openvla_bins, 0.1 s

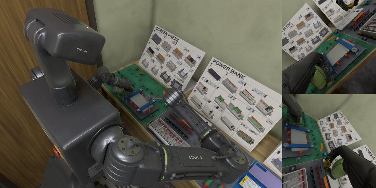R 145 51 964, 12 61 79, 11 -79 60, 18, tips 15 30 124, 24 63 125, 6 63 125, -10 43 56, -22 42 51. L -86 14 1104, -1 70 72, -88 34 -34, 4, tips 18 -33 106, 19 -59 108, 7 -45 65, -10 -42 57, -22 -42 52. Base. Camera 862, 1 -70 -72

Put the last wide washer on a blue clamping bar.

128 128 128 128 128 128 9 128 128 128 128 128 128 128 128 128 128 128 128 128 128 128 128 128 129 124 128 128 1 128 128 128 128 128 128 128 128 128 128 128 128 128 128 128 128 128 128
